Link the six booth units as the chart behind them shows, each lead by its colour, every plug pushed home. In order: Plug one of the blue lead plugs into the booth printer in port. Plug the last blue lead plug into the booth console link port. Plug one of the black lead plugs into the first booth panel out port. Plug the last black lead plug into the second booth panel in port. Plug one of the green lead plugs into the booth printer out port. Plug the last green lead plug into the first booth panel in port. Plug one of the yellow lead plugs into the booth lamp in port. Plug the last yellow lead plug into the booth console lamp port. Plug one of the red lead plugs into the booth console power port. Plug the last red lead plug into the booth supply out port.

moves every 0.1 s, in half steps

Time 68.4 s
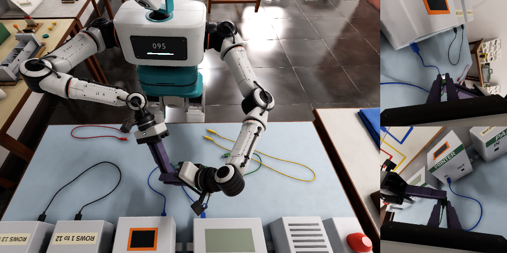C555 R478666319534566433428564526016e383601374 L474666314428564525439424521013e556626365

hold
hold
hold
L500500500500500500517
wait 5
L512490498
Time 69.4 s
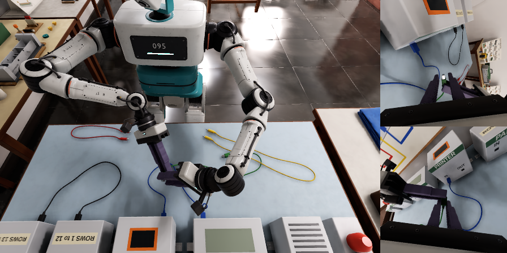C555 R478666319534566433428564526016e383601374 L474666314428564525439424521030e556626365

L533474491
L558472501496512491500
L583488526490532474500
R492504495500496506500 L595506547481546462500
R476512488505488519500 L595520557476552460500e539468513
